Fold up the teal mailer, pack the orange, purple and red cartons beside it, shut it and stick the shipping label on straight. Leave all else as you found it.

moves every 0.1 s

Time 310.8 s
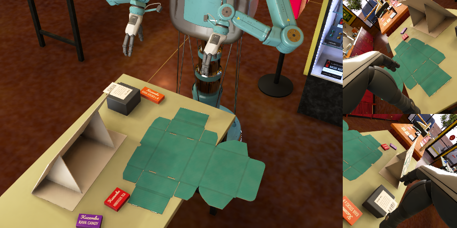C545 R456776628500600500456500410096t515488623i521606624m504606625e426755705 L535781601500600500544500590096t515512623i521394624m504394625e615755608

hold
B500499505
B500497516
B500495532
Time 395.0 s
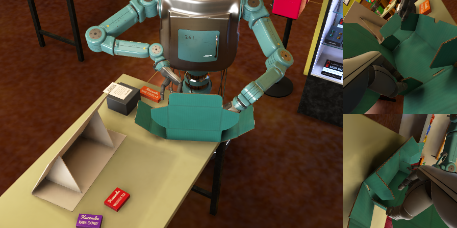C545 R493823594477555420597509478032t515514625i515579625m507543574e411783652 L548832562500600498600501504000t515460623i517449625m506455562e613792618

Rt500489501i502512502m499503521
Rt500480500i504521500m498524542
Rt500478498i505520498m498555544
Rt500484497i504514497m499553528
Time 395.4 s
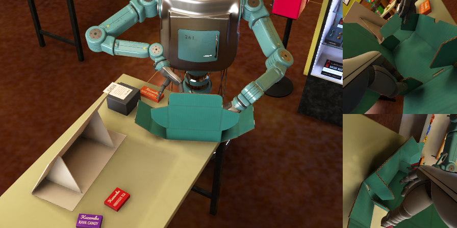C545 R493823594477555420597509478082t515493624i519602625m504578623e411783652 L548832562500600498600501504000t515460623i517449625m506455562e613792618

Rm500539509
Rm500518500
hold
hold
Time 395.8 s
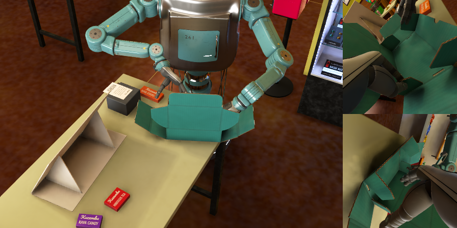C545 R493823594477555420597509478096t515488623i521606624m504606625e411783652 L548832562500600498600501504000t515460623i517449625m506455562e613792618

hold
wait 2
R500504497t500510501i500492501m500496500 Lt510473486
R499508494t500515501i500486501m500490500
R498510493t500516501i500485501m500487500
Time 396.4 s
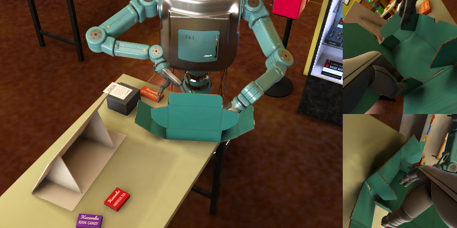C545 R493825593477555420597509478083t515499624i521595625m504599625e411784652 L548832562500600498600501504000t515460623i517449625m506455562e613792618

R498509493t500514500i500487500m500487500
R499509493t500514500i500487500m500488500
R499509493500499500500t500513500i500488500m500488500
R499509493t500512500i500488500m500488500
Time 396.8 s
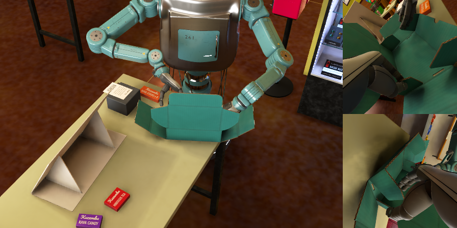C545 R492829590478555420597509479051t515515624i521579625m504584625e411786652 L548832562500600498600501504000t515460623i517449625m506455562e613792618

R499509493t500510500i500488500m500488500
R499509493t500509500i500490500m500488500
R499509493t500503500i500495500m500489500
R499509493t500502500i500497500m500495500
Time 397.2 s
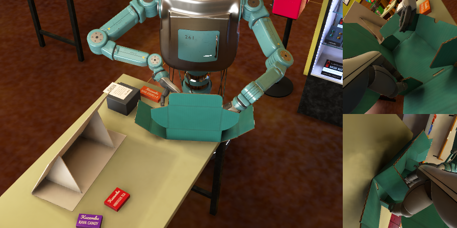C545 R492833587478555420597509479030t515524624i521568625m504569625e412787652 L548832562500600498600500504000t515460623i517449625m506455562e613792618

R499509493t500502500m500497500
R498509493t500505499i500495499m500499499
R498509493t500501500i501500500m500499500
R499509491t500503500i500498500m500499500
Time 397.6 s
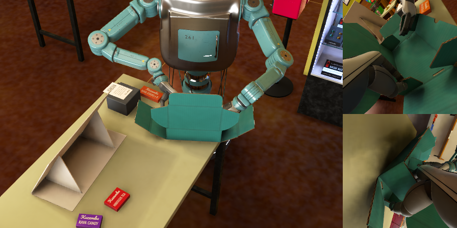C545 R491837584478555420597509479025t515527624i521566625m504568625e413789652 L548832562500600498600500504000t515460623i517449625m506455562e613792618

R499509488t501510498i500494499m500496500
R499505486t500501500i500499500m500499500
R500501486t500497500i500503500m500501500
R500499485t499493502
